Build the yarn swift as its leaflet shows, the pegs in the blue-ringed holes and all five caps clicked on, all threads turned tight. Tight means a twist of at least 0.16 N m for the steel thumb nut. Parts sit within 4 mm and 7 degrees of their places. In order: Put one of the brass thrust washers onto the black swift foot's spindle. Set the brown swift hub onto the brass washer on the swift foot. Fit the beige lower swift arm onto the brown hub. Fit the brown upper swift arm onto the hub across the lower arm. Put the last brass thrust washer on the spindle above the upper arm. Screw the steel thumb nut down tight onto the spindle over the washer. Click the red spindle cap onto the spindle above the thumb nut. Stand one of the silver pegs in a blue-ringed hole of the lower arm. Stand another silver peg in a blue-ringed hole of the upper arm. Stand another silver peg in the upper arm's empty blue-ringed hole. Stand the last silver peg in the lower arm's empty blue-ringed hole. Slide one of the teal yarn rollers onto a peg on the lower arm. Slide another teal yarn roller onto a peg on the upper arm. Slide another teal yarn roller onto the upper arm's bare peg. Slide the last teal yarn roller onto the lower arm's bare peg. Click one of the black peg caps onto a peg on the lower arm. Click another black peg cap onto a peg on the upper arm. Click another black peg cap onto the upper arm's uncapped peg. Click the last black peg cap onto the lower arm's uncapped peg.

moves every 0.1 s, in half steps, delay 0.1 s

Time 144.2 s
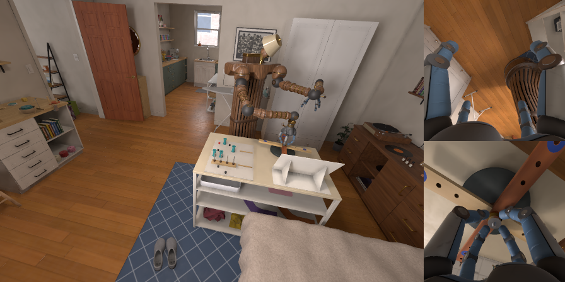C532 R694722608500600499594500466038t500471679i528500679m500529679r471500679e592647609 L816680758500600500505500400196t500610679i610500679m500390679r390500679e762622665

R501502496501406501500
R501502496500406500500e486464491
R500504497500406500500
R499502496500408500500e486464491
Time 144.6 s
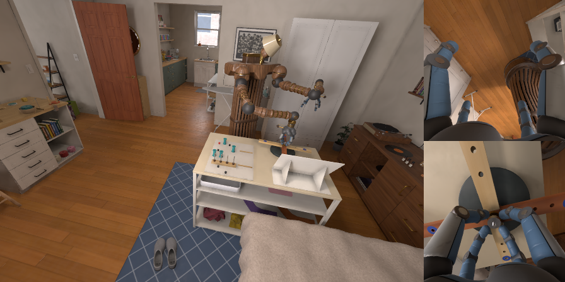C532 R694722608500600500593501536038t500471679i528500679m500529679r471500679e593642608 L816680758500600500505500400196t500610679i610500679m500390679r390500679e762622665

R500504497501408499500
R500504497503406500500
R501502496500406500500e490466493
R501502496500406500500
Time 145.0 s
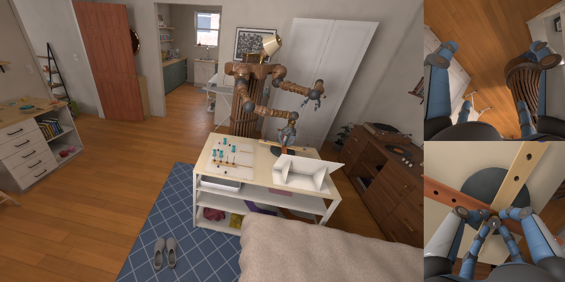C532 R693722608500600500546500589038t500471679i528500679m500529679r471500679e593638607 L816680758500600500505500400196t500610679i610500679m500390679r390500679e762622665

R500504497500406500500e489468494
R501504496500406500500
R500502497500406500500e489468494
R500504497500406500500
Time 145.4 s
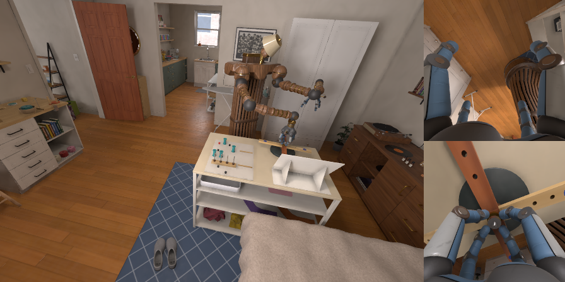C532 R694722608500600500477500597038t500471679i528500679m500529679r471500679e594635606 L816680758500600500505500400196t500610679i610500679m500390679r390500679e762622665

R501502496500408500500e490470496
R501502496501410499500
R500504497501422499500e487472496
R500506497500440500500
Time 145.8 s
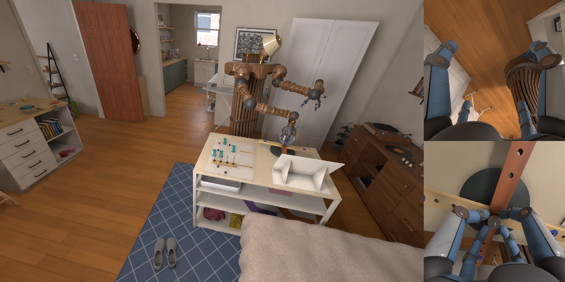C532 R693722608500600500420500560038t500471679i528500679m500529679r471500679e594632606 L816680758500600500505500400196t500610679i610500679m500390679r390500679e762622665

R501502496500466500500
hold
hold
R500504497
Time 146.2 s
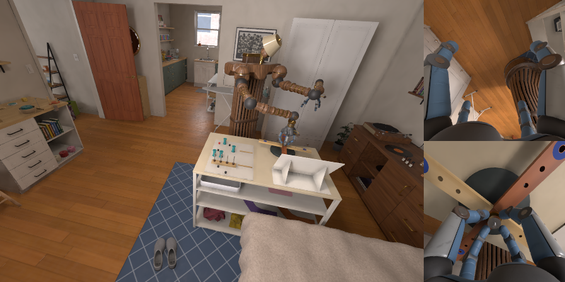C532 R693722608500600500409500541038t500471679i528500679m500529679r471500679e594631606 L816680758500600500505500400196t500610679i610500679m500390679r390500679e762622665

Rt500502500i498500500m500498500r502500500
R500504497500502500500t500505500i496500500m500496500r505500500
R501504496500504500500i496500500m500496500
R501504496500506500500t500505500i495500500m500495500r505500500
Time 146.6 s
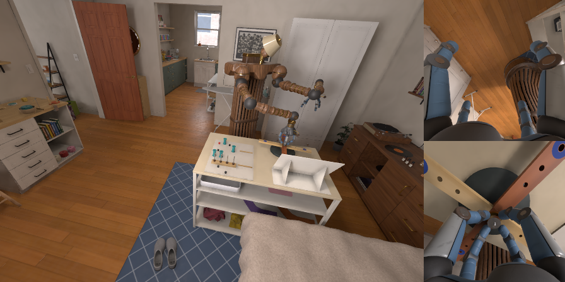C532 R693722608500600499410500543031t500475679i525500679m500526679r474500679e594632606 L816680758500600500505500400196t500610679i610500679m500390679r390500679e762622665

R501504499501506501500t500499500i495500500m500495500r502500500
R500504497501506501500t500501500i499500500m500499500
R500504497500510500500t500505498i494501497m500495497r506500497
R500504497500526500500t500509496i489501494m500490494r512500494
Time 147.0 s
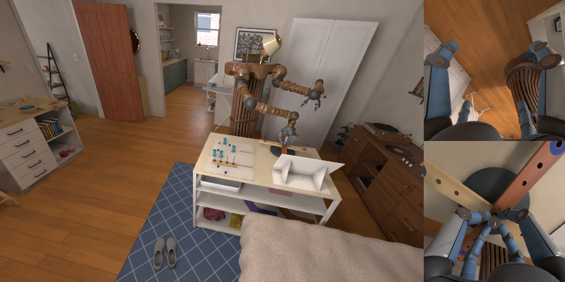C532 R693722608500600500412500548028t500476679i524499679m500524679r476500679e594632606 L816680758500600500505500400196t500610679i610500679m500390679r390500679e762622665

R500504497501546499500t500509495i487501493m499488494r513500493e483484497
R500504497500568500500t500509495r513499493
R500502497500584500500t500510495i486501492m499487493r514499493
R501502496500590500500e483500500
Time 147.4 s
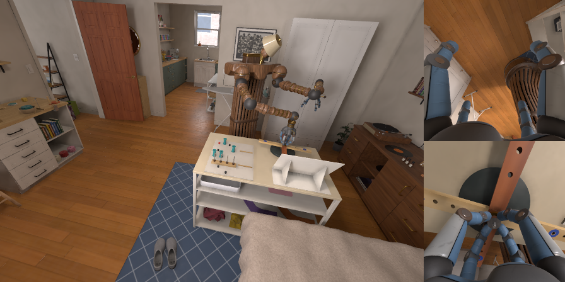C532 R693722608500600500445500583026t500477678i523499678m501522678r477500678e594634606 L816680758500600500505500400196t500610679i610500679m500390679r390500679e762622665

R501502496500592500500m499488494r514499493
R500502497500594500500i487501493e484496498
R500502497500594500500
R500502497500594500500e483502500
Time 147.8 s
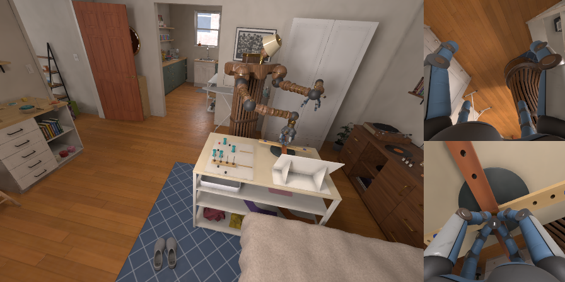C532 R693722608500600500513500599026t500477678i523499678m500523678r477501678e593637606 L816680758500600500505500400196t500610679i610500679m500390679r390500679e762622665

R500502497500594500500
R500502497500592500500e483500500
R500502497500592500500r514498493
R500502497500594500500e483504500
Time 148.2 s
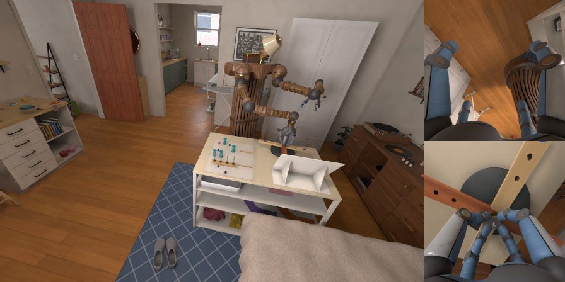C532 R693722608500600499574501567026t500477678i522499678m500523678r477501678e593641607 L816680758500600500505500400196t500610679i610500679m500390679r390500679e762622665

R500502497501594499500
R500502497501596499500e484508501
R500502497500598500500
R500502497500598500500e486510503
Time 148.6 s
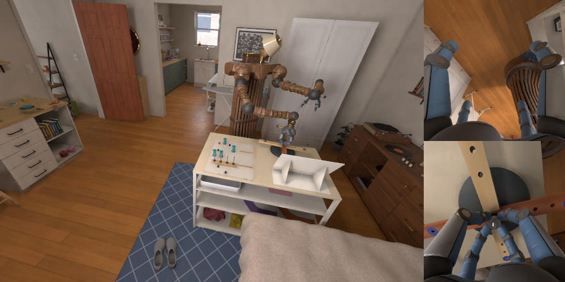C532 R694722608500600499600500500026t500477678i523500678m500523678r477501678e592645608 L816680758500600500505500400196t500610679i610500679m500390679r390500679e762622665

R500502497501598501500
R501502496500598500500t500509496m498487493r514497493e487516504
R500502497500596500500
R500500497501596499500e484516504
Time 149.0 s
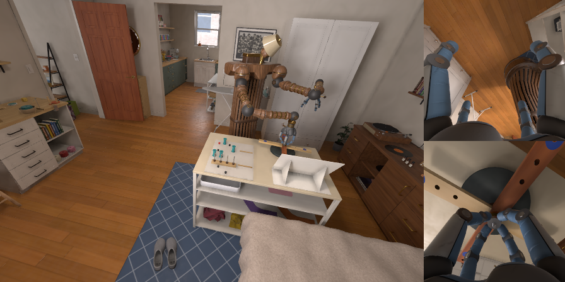C532 R694722608500600500574500432026t500478678i523500678m500523678r477500678e592651610 L816680758500600500505500400196t500610679i610500679m500390679r390500679e762622665

R500502497500598500500
R500502497500598500500e487518507
R500500497500598500500
R500502497500598500500e487524510
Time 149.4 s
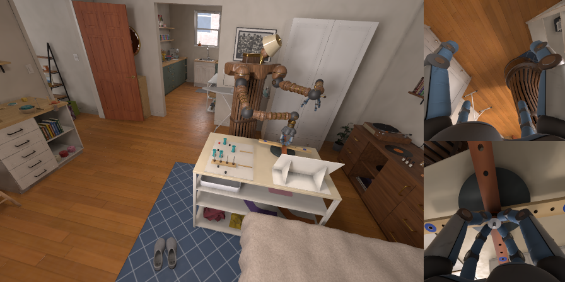C532 R694722608500600500508500400026t500478678i523500678m500523678r477500678e592657612 L816680758500600500505500400196t500610679i610500679m500390679r390500679e762622665

R500502497500598500500
R500500497500598500500e489528511
R500502497500598500500
R500502497500594500500e490528513
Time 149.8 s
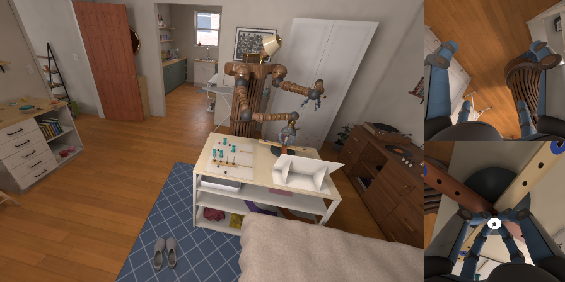C532 R694722608500600500438500421026t500477679i523500678m500523678r477500678e593665615 L816680758500600500505500400196t500610679i610500679m500390679r390500679e762622665

R500500497500578500500
R500502497500556500500
R500502497499530501500
R500500497499510501500
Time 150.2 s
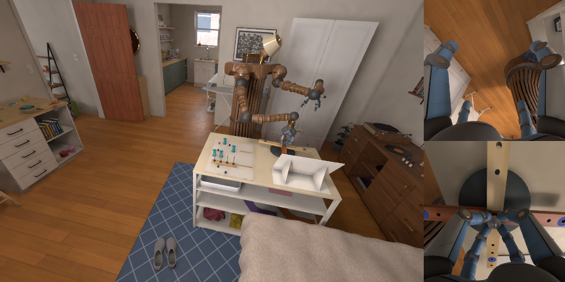C532 R693722608500600500410500455026t500477679i523500678m500523678r477500678e593669618 L816680758500600500505500400196t500610679i610500679m500390679r390500679e762622665

hold
hold
R500502497500496500500t500505497i493500497m499494497r507499497
R500502497500492500500t500501500i499500500m500499500r501500500
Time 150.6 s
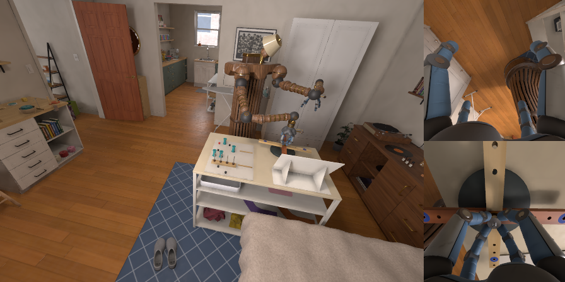C532 R694722608500600500411500455026t500477679i523500678m500523678r477500679e593669618 L816680758500600500505500400196t500610679i610500679m500390679r390500679e762622665

R500502497500492500500t500499500i501500500m500501500r499500500
R500502497500490500500t500499500i501500500m500502500r499500500e486490494
R500504497500474500500t500498499i502500499m500502499r498500499e485484490
R500504497500452500500t500498499i502500499m500503499r498500499
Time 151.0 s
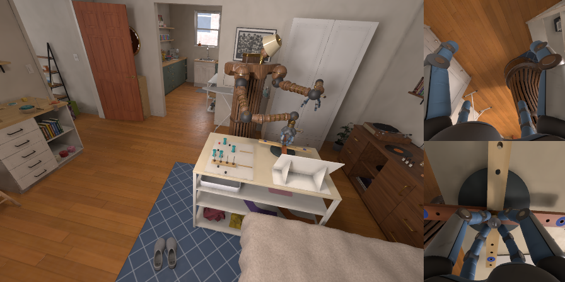C532 R693722608500600499416499445031t500474679i525500679m500525678r475500679e593667617 L816680758500600500505500400196t500610679i610500679m500390679r390500679e762622665

R501504496503428500500t500497499i503500499r497500499
R501504496503412500500t500498500m500501500r498500500e483464483
R500502497500404500500i501500501m500501501r498500501
R500502497500402500500i501500501m500501501e482462484
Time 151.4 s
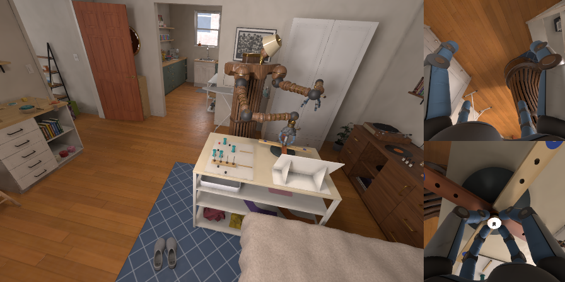C532 R693722608500600499465499406036t500472678i528500678m500527678r472500678e592661614 L816680758500600500505500400196t500610679i610500679m500390679r390500679e762622665

R501504499503402500500m500501501
R500504497503402500500e485460484
R501504496500402500500
R501502496500402500500e485462487
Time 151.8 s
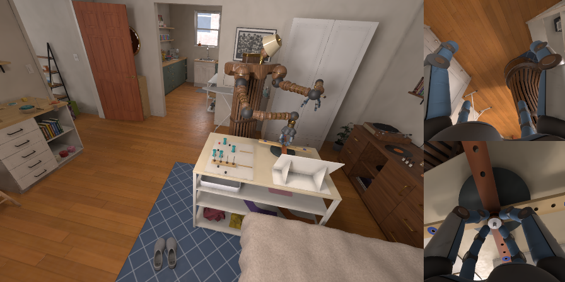C532 R693722608500600499538500408037t500472679i528500679m500528679r472500679e592654611 L816680758500600500505500400196t500610679i610500679m500390679r390500679e762622665

R501504499503402500500
R500502497503402500500e485460487
R500504497500402500500
R501502496500404500500
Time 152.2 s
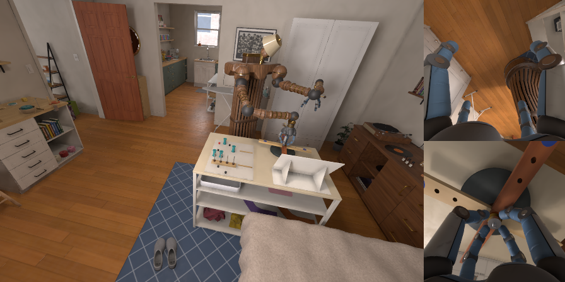C532 R693722608500600500591500458037t500472679i528500679m500528679r472500679e592648609 L816680758500600500505500400196t500610679i610500679m500390679r390500679e762622665

R501504496500406500500e487466490
R501502496500408500500
R500502497501408501500e489466491
R500502497501406501500
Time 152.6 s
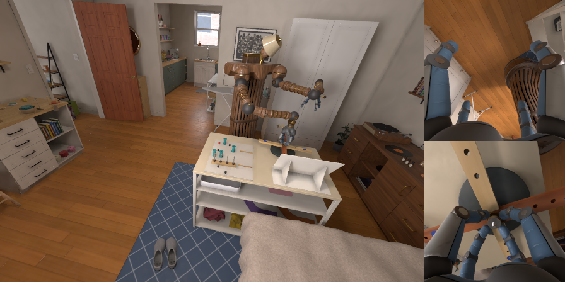C532 R693722608499600499596501528037t500472679i528500679m500528679r472500679e592643608 L816680758500600500505500400196t500610679i610500679m500390679r390500679e762622665

R501502496501406499500e487468493
R500504497501406499500
R499504496500406500500e487466493
R501504496500408500500
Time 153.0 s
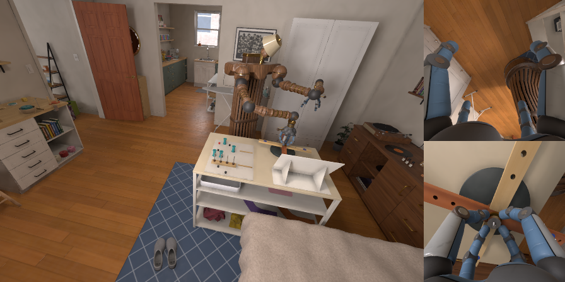C532 R693722608500600500554500584037t500472679i528500679m500528679r472500679e593639607 L816680758500600500505500400196t500610679i610500679m500390679r390500679e762622665

R501504496500408500500e490464493
R500502497500406500500
R500502497500406500500
R500504497501406501500e490472496
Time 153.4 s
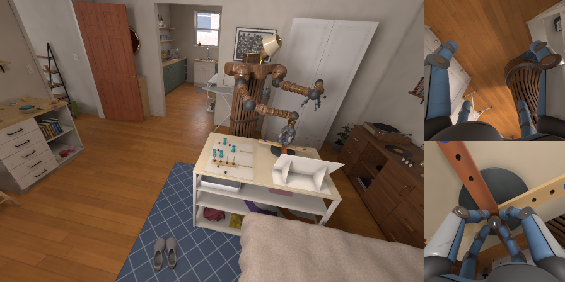C532 R693722608500600499485501599037t500472679i528500679m500528679r472500679e593635606 L816680758500600500505500400196t500610679i610500679m500390679r390500679e762622665

R501504496501406501500
R503502497501406499500e489464494
R501502496501410499500
R499502496500424500500
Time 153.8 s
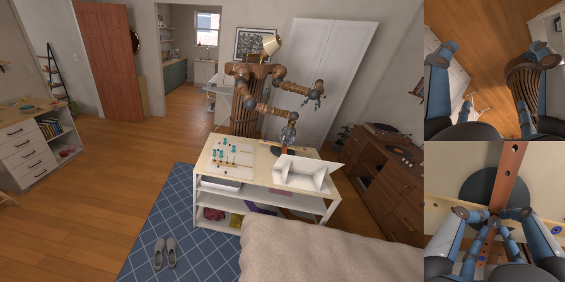C532 R694722608500600500424500565037t500472679i528500679m500528679r472500679e594632606 L816680758500600500505500400196t500610679i610500679m500390679r390500679e762622665

R500504497500440500500
R501504496500466500500
hold
hold
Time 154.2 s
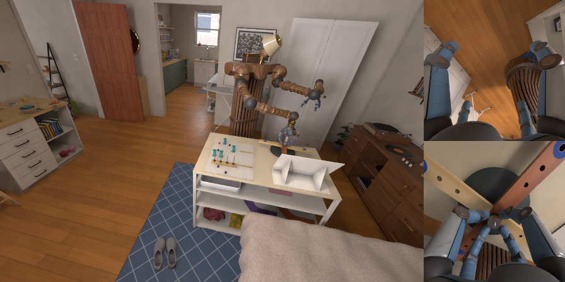C532 R693722608499600500409500541037t500472679i528500679m500528679r472500679e595632606 L816680758500600500505500400196t500610679i610500679m500390679r390500679e762622665

Rt500502500i498500500m500498500r503500500
R500504497501504499500t500504500i495500500m500495500r505500500
R500504497501506499500t500504500r506500500
R500504497500506500500t500504500i495500500m500495500r506500500
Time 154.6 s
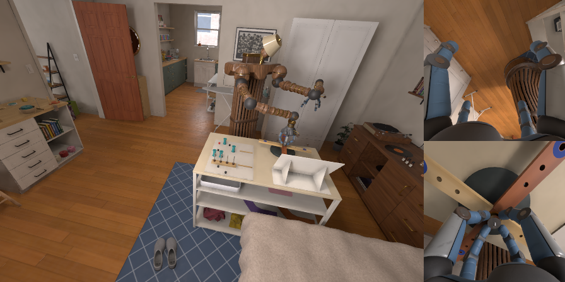C532 R693722608500600500410500544031t500475679i525500679m500525679r475500679e594632606 L816680758500600500505500400196t500610679i610500679m500390679r390500679e762622665

R501504496500508500500t500499500i499500500m500495500r501500499e489478497
R501504496500512500500t500503499i495500498m500496498r506500497e489480497
R501504496500528500500t500509495i487500493m500488493r514500492
R501504496500548500500t500514492i480500488m500481488r522500488
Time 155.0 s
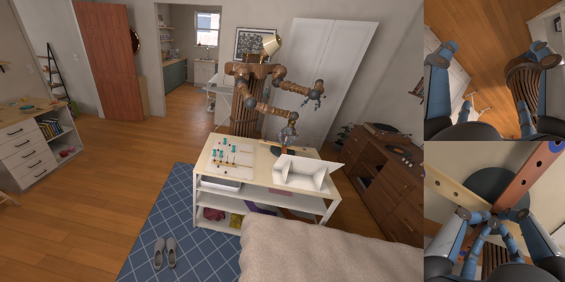C532 R693722608500600500416500554027t500476679i524499679m501523679r477500679e594632606 L816680758500600500505500400196t500610679i610500679m500390679r390500679e762622665

R501502496500570500500t500515492i478501488m499479488r523499487e484492498
R500502497500588500500t500513493r522498488e484492498
R500502497500594500500
R501500496500596500500m497480489e482496498
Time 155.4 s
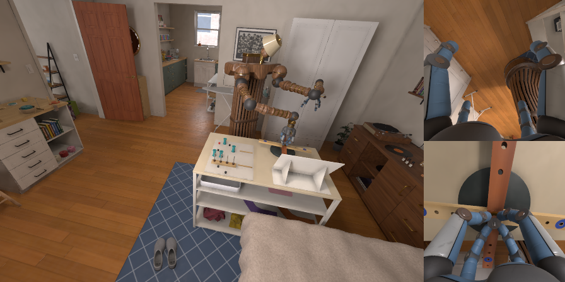C532 R694723608500600500463500593025t500477678i523499678m501522678r478501678e594635606 L816680758500600500505500400196t500610679i610500679m500390679r390500679e762622665

R501502496500596500500i480502489
R500502497500596500500e484496498
R499500496500596500500
R499502496500594500500
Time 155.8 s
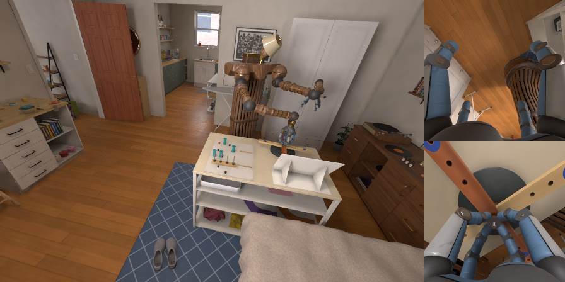C532 R694723608500600500535500594025t500477678i522499678m500522678r477501679e593638607 L816680758500600500505500400196t500610679i610500679m500390679r390500679e762622665

R501502496500594500500e483502500
R500500497500596500500r522497488
R500500497500596500500e482506501
R499502496500596500500e482506501
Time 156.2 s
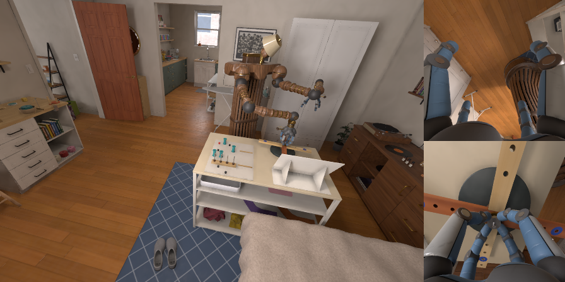C532 R694723608500600499588500547026t500477678i522500678m500522678r477500679e592642607 L816680758500600500505500400196t500610679i610500679m500390679r390500679e762622665

R499502496500596500500
R500500497500596500500e484508501
R500500497501596499500
R500502497501596499500e483510503
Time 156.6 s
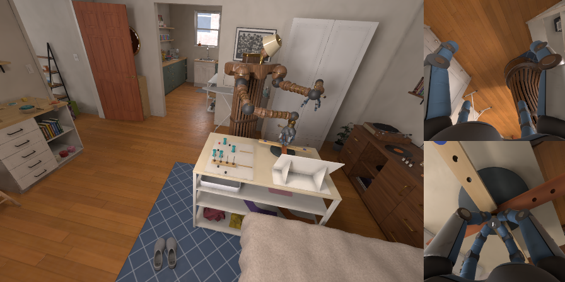C532 R694723608500600500597500476026t500477678i522500678m500522678r477500679e592647609 L816680758500600500505500400196t500610679i610500679m500390679r390500679e762622665

R500500497500596500500
R500500497500594500500
R500500497500594500500e487516504 L500502497
R500500497500596500500
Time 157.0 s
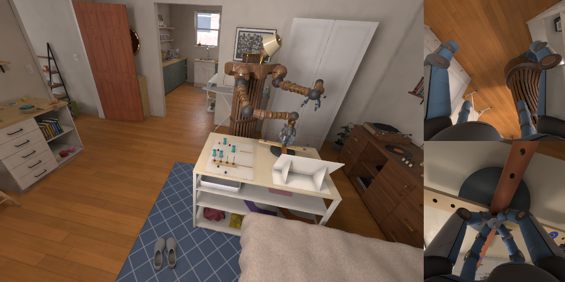C532 R694723608500600499557500418026t500477678i523500678m500522678r478500679e592652610 L816680758500600500505500400196t500610679i610500679m500390679r390500679e762622665

R500500497501596499500e486518506
R500500497501596499500
R500500497500596500500i479503488m496480488r521495488e489522508
R500500497500596500500t500512494i480506489m494481489r520493489
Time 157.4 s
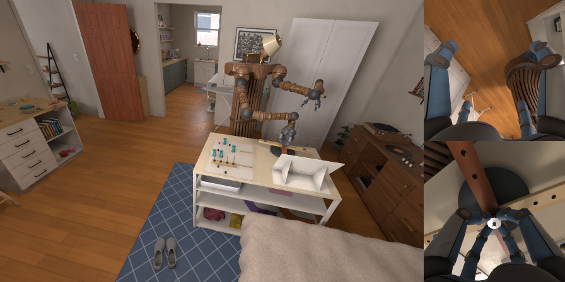C532 R693723608500600500487500401025t500477678i523496678m503522678r479503678e592658613 L816679758500600500505500400196t500610679i610500679m500390679r390500679e762622665

R501500499500598500500t500513494i479508488m492480489e491526511
R500500497500600500500i479509488r520491489
R500502497500588500500t500513493i479511488m489480489r521489488e491524511
R500502497500568500500i480513489m486481489r522484488
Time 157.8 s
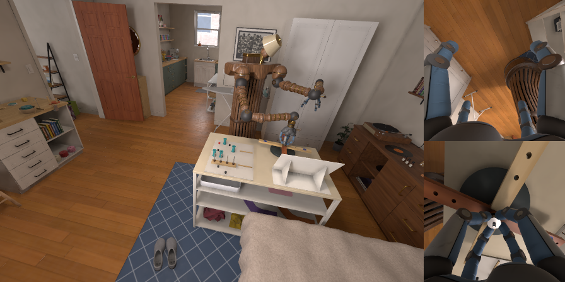C532 R693722608500600500426500433025t500477678i522497678m503521678r478503679e592665616 L816680758500600500505500400196t500610679i610500679m500390679r390500679e762622665

R501504499500540500500
R501504499500516500500
R499504496500500500500 L499502496
Ri480512488m488482489r523486486
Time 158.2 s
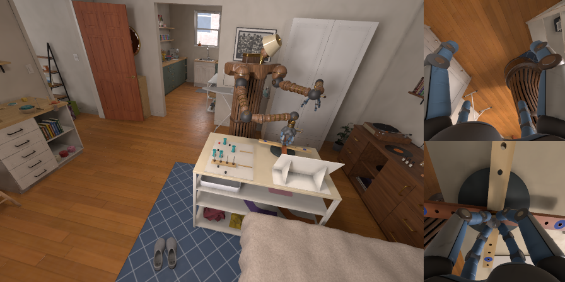C532 R693722608500600500416500446025t500475679i521503678m503520677r477502679e593667616 L816680758500600500505500400196t500610679i610500679m500390679r390500679e762622665

Ri483503490m488483490
R501504499i484500491m488484491
hold
Rt501516492i484499491m488485491
R501504499500510500500
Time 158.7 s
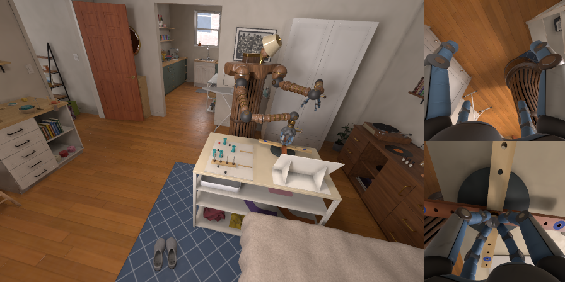C532 R693722608500600500416500445025t500475679i521504677m495519677r477501679e592667616 L816680758500600500505500400196t500610679i610500679m500390679r390500679e762622665

R501504499500524500500i484498491m499486492
R503504497500530500500i483498491m502487493
R503504497500528500500
R503504497500524500500
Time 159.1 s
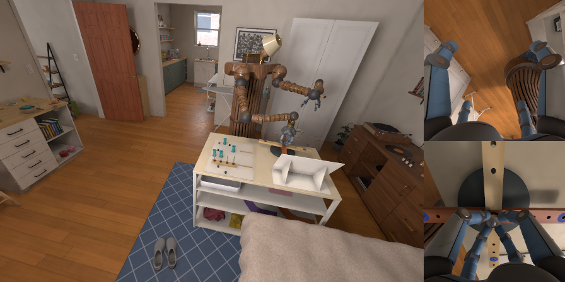C532 R693722608500600500408500461025t500475679i522502678m496520677r478495679e593669618 L816680758500600500505500400196t500610679i610500679m500390679r390500679e762622665

R501504496500518500500t500517491i481499489m499485492r522496487e489502500
hold
Rt500516492i480499489r522497488
hold
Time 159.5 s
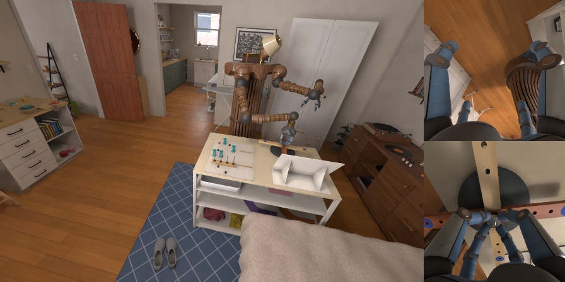C532 R693722608500600500405500468026t500476679i523500678m498521677r478496679e593669618 L816680758500600500505500400196t500610679i610500679m500390679r390500679e762622665

hold
Rt500510494i487499493m499490494r515498492
Rt500502499i497500499m500497499r504500499
R503502494t500499500i501500500m500501500r499500500
Rt500499500i501500500m500501500r499499500
R501502496t500498500i502500500m500502500r499499499
R501500496t500498500i502500500r499499499
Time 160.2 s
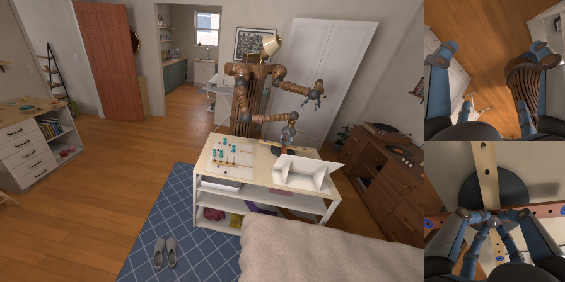C532 R693722608500600500405500468030t500473679i525500679m498523678r475496680e593669618 L816680758500600500505500400196t500610679i610500679m500390679r390500679e762622665

Rt500494500i506500500m501507500r493500499
Rt500496499i506500500m501507500r492503499
Rt500497500m502506501r494503500
Rr498503500
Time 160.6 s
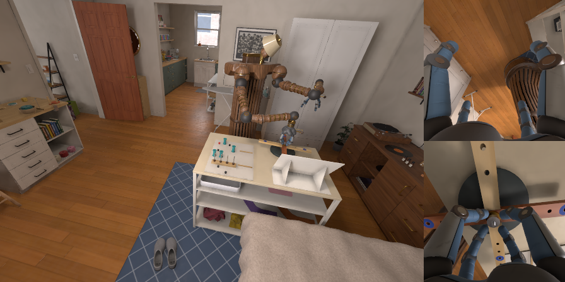C532 R693721608500600500405500468042t500468679i530500679m499530678r468498678e593669618 L816680758500600500505500400196t500610679i610500679m500390679r390500679e762622665

R500500497t500503500i498500500m501499500r502502500
R501486499t500505500i496500500m500496500r504501500
R497470497t500505500i496500500r504500500
R479460501r504500500
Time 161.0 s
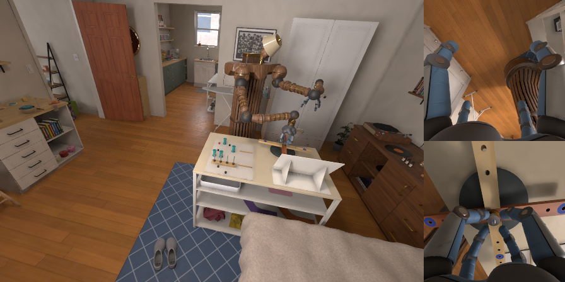C532 R693718608500600499405500468035t500473679i528500679m500527679r470500679e593668617 L816680758500600500505500400196t500610679i610500679m500390679r390500679e762622665

R455458503t500503499i496500499m500497499r504500499e451486493
R426468505t500507497i490500496m500490496r509500496e417474490
R405484509503496500500t500499500i500500501m500500501r501500500e393470494
R394496512503490500500t500498501e384478505
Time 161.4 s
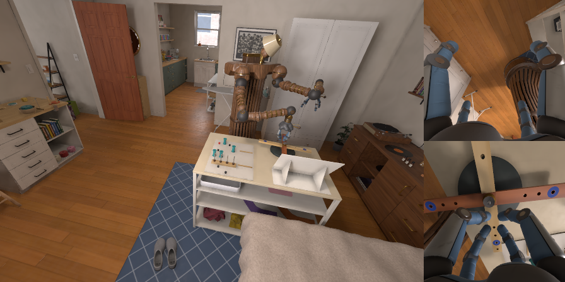C532 R678710610501600499406500467025t500477677i522500677m500521677r477500676e578664616 L816680758500600500505500400196t500610679i610500679m500390679r390500679e762622665

R394502512501488501500i505500502m500505502e381464505
R395506514503486503500e383466512
R394506512503482503500e384482528
R394508512504480501500e382494540
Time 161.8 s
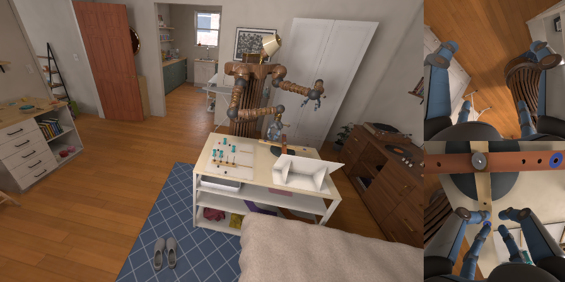C532 R655710613501600499410500457033t500474679i526500679m500526679r474500678e555659619 L816680758500600500505500400196t500610679i610500679m500390679r390500679e762622665

R394510512504480501500e384486545
R394510512501480501500e378452542
R394510512501480501500e377444549
R394510512504480501500e382466566
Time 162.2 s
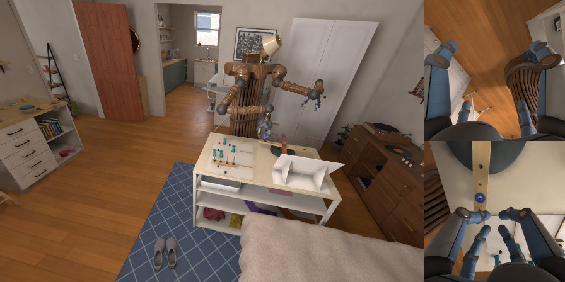C532 R632711616501600499418500443033t500474679i526500679m500526679r474500678e531653628 L816679758500600500505500400196t500610679i610500679m500390679r390500679e762622665

R397510512504480501500e388478577
R397510512501480501500e389476587
R395510511501480501500e393472594
R394510512501480501500e396468603
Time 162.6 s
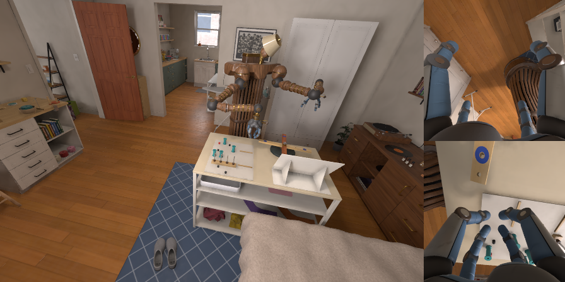C532 R608713620501600500427500431033t500474679i526500679m500526679r474500678e510649643 L816679758500600500505500400196t500610679i610500679m500390679r390500679e762622665

R397510512501482501500e400466610
R397508512501482501500
R395508511501480501500
R397510512501482501500
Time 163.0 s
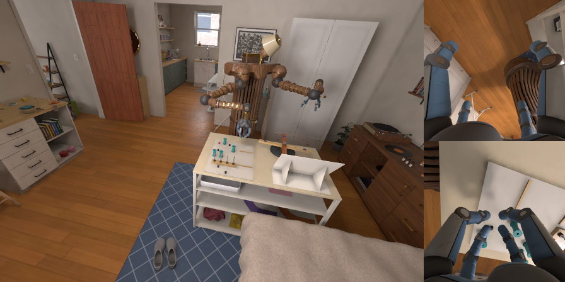C532 R585714623501600500438500421033t500474679i526500679m500526679r474500678e494644664 L815679758500600500505500400196t500610679i610500679m500390679r390500679e762622665

R397510512501484501500e428460635
R397512512500486500500e438458640
R398514511500488500500e450460637
R419514509501492501500
